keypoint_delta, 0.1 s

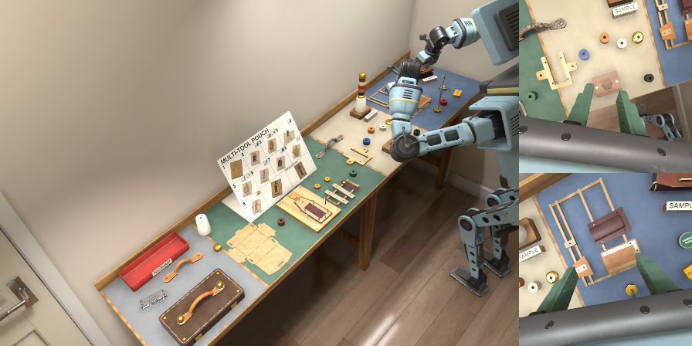R 659 1203 1928, -20 94 29, 84 1 55, 81. L 457 1139 1590, -10 93 34, 97 0 26, 33. Base. Camera 2213, -7 68 73, 99 11 0

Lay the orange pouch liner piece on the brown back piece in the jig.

R499500500500501500500500499 L499501500500499499500499499 B500494497
